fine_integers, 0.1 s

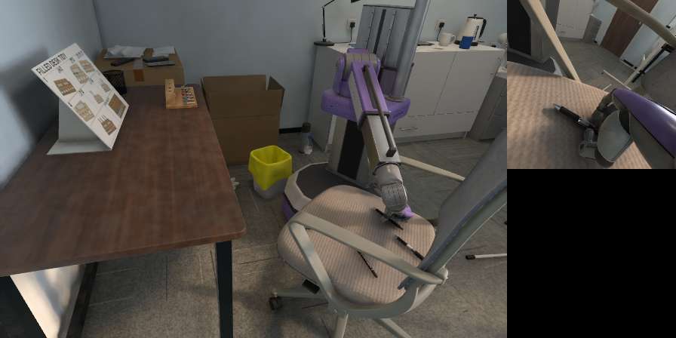R 378 421 473, -7 -20 -98, -95 30 1, 6, tips 18 30 104, 18 65 105, 6 36 87, -9 31 78, -18 32 70. Base. Camera 1380 673 1229, -61 -60 -52, -71 70 3
37786,42123,47335,17528,-23815,1837,599,1773,2973,10427,1780,6537,10511,602,3607,8695,-860,3130,7780,-1850,3204,7033,0,0,0

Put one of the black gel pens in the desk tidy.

37700,42083,46644,17540,-23826,1833,606,1773,2961,10431,1748,6531,10510,610,3651,8644,-866,3119,7679,-1804,3223,7083,21,13,5
